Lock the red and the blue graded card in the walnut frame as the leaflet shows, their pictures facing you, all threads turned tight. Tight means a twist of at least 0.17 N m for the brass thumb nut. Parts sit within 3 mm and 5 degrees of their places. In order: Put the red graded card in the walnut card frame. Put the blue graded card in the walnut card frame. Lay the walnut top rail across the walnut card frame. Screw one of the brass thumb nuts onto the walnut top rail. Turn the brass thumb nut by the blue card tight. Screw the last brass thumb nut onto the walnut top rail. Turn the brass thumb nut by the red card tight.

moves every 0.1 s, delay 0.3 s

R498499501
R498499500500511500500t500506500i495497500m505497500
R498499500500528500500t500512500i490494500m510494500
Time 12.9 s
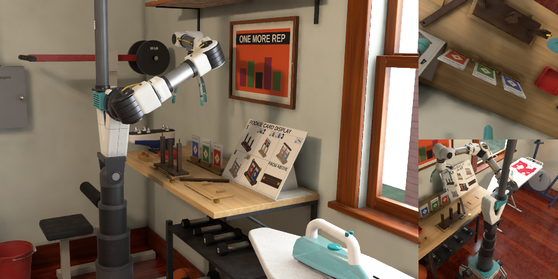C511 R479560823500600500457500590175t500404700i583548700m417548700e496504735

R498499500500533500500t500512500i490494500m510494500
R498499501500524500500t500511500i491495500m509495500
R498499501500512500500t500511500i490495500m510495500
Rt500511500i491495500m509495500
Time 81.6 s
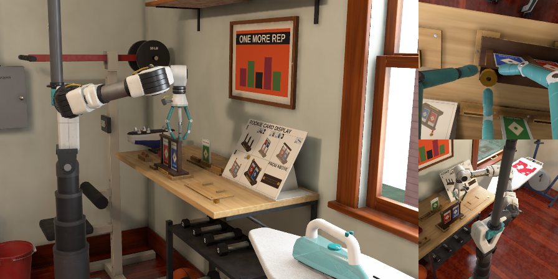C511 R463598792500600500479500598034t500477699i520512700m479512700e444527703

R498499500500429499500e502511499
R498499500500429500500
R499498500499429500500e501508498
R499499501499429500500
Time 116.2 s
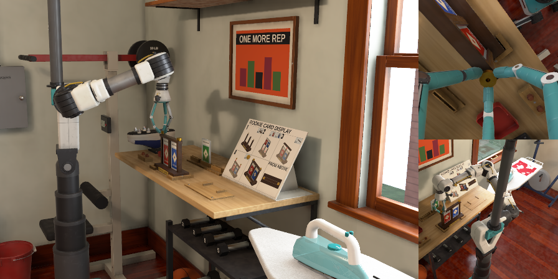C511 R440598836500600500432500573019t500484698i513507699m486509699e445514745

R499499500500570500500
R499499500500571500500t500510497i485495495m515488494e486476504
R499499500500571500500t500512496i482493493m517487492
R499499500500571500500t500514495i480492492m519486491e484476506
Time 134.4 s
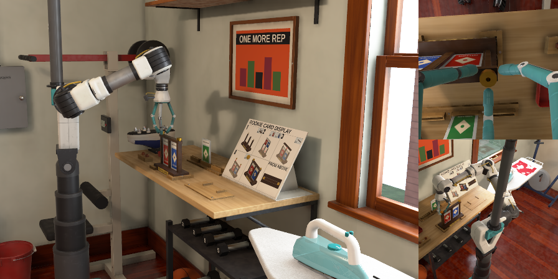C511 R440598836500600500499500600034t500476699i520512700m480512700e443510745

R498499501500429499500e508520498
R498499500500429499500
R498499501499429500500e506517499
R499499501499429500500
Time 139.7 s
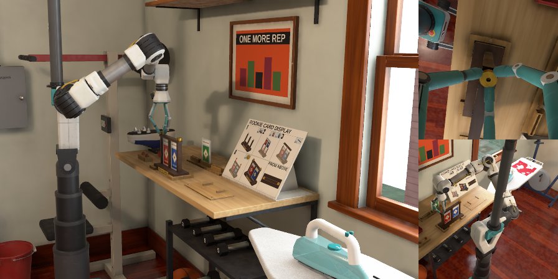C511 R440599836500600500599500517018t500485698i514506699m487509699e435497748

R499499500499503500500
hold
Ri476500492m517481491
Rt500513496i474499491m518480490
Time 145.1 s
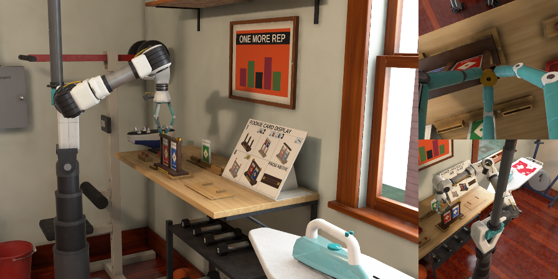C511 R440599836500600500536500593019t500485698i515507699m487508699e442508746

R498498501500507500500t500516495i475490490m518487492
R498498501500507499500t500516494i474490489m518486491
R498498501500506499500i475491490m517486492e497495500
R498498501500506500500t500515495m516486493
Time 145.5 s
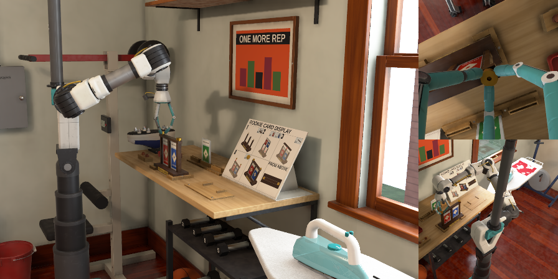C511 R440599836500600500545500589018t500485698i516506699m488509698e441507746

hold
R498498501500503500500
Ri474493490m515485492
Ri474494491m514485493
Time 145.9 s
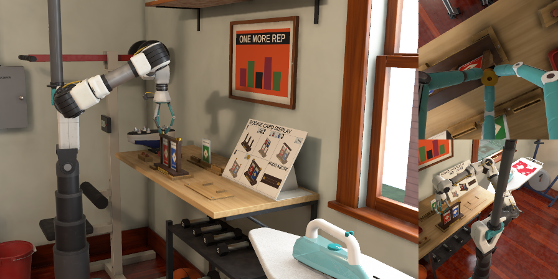C511 R440599836500600500551500586018t500486698i516506699m489509698e441506746

hold
Rt500513496i475494491m513485493
Rt500507498i487497496m507493497
Rt500501500i500499500m500501500
R498497501t500499500i501500500m499501500
Rt500498500i501501500m499501500
Rt500498500i501501500m499500500
R499498501t500498500i502502500m498501500
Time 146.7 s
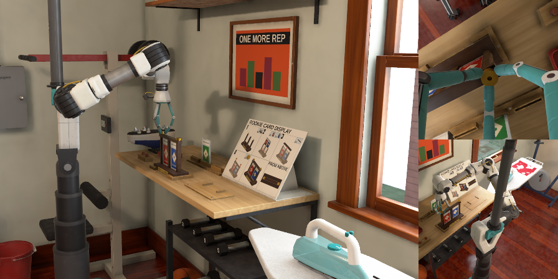C511 R440599836500600500552500586019t500485698i517506699m488509699e440506746

Rt500495500i503503500m494502500
Ri502504500
Rt500496501
hold
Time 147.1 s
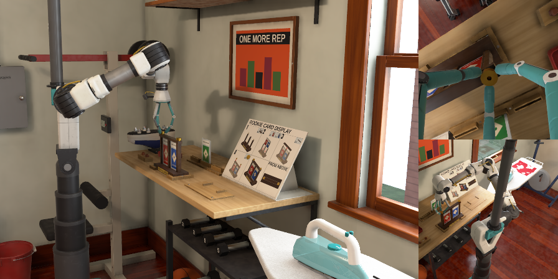C511 R440598836500600500552500585024t500482699i519508700m486510699e440505746

R498498500t500496501i502502500m497501501
R498492500t500492500i506504500m492504501
R498483500t500498500i502501500m497501500
R496470500t500495500i505503500m495503500
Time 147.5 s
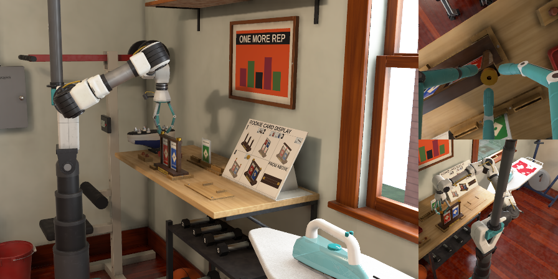C511 R440598836500600500552500585034t500476700i521511700m480512699e440505746

R493460498t500492500i508505500m492504500
R488456495t500487500i511507500m489506500e489480491
R485457493
R485465493
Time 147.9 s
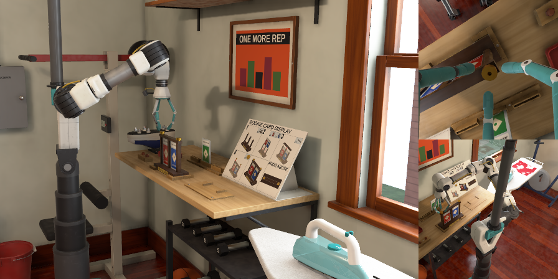C511 R440592836500600500552500585047t500470700i526515700m474515700e440504746

R487474495
R492484497
hold
hold
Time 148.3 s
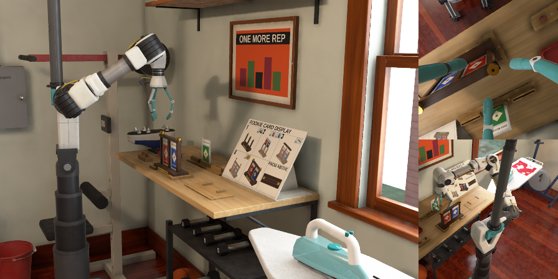C511 R436579834500600501552499585069t500459700i536521700m465520700e436498743

hold
R498499501
hold
hold
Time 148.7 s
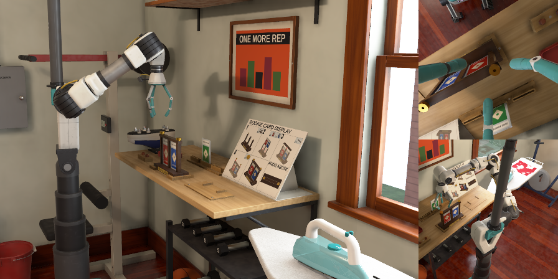C511 R434577833500600500552500585069t500459700i536521700m464520700e435496742

hold
hold
hold
hold
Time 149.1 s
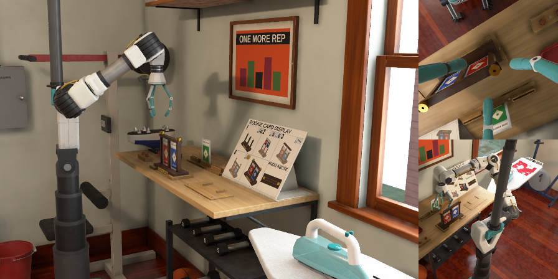C511 R434577833500600500552500585069t500459700i536521700m464520700e435496742

hold
hold
hold
hold
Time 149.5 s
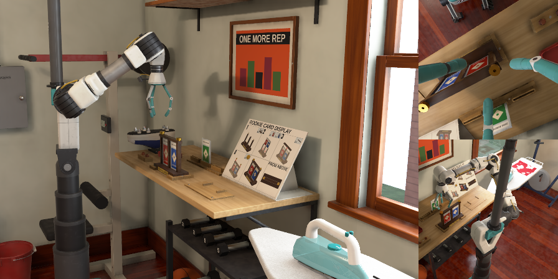C511 R434577833500600500552500585069t500459700i536521700m464520700e435496742

done
